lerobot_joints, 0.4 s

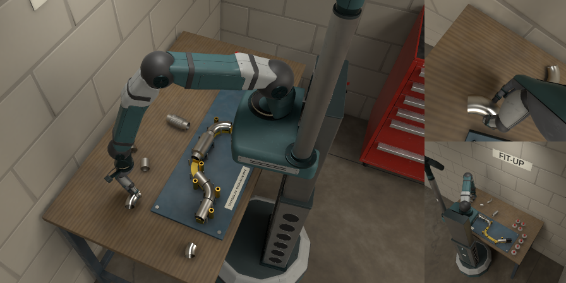R joints -26 68 90 21 53, 481 245 905, -53 28 -80, 71 -36 -60, 18, tips 15 23 124, 16 68 125, 6 44 67. Torso joints 880. Base. Camera 14 849 2162, 16 -58 -80, -96 -27 0
{"j1.pos": -25.9, "j2.pos": 68.1, "j3.pos": 90.4, "j4.pos": 21.4, "j5.pos": 53.1, "grip.pos": 18, "thumb_x.pos": 15.0, "thumb_y.pos": 23.0, "thumb_z.pos": 123.9, "index_x.pos": 15.8, "index_y.pos": 67.7, "index_z.pos": 124.7, "middle_x.pos": 6.3, "middle_y.pos": 43.6, "middle_z.pos": 67.0, "t1.pos": 880.3, "forward.pos": 0.0, "left.pos": 0.0, "turn_left.pos": 0.0}

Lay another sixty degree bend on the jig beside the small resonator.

{"j1.pos": -23.9, "j2.pos": 56.0, "j3.pos": 104.0, "j4.pos": 19.7, "j5.pos": 44.1, "grip.pos": 3, "thumb_x.pos": 17.2, "thumb_y.pos": 48.8, "thumb_z.pos": 116.0, "index_x.pos": 18.9, "index_y.pos": 44.5, "index_z.pos": 116.7, "middle_x.pos": 6.3, "middle_y.pos": 43.7, "middle_z.pos": 63.4, "t1.pos": 880.3, "forward.pos": 0.0, "left.pos": 0.0, "turn_left.pos": 0.0}
